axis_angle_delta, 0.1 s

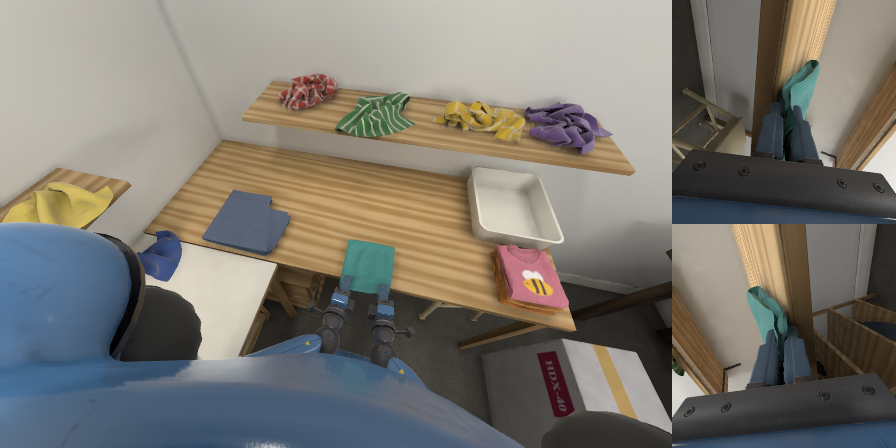R 401 -74 795, 95 9 -30, -30 0 -95, 9. L 401 50 795, 95 -8 -30, 30 0 95, 10. Base. Camera 100 17 1576, 56 14 -82, 24 -97 0

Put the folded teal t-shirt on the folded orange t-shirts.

right position: 0.4 0.0 2.5; rotation: 0.01 1.00 0.00 4.5; gripper: 0.7
left position: 0.4 0.1 2.6; rotation: -0.03 1.00 -0.05 4.5; gripper: 0.8
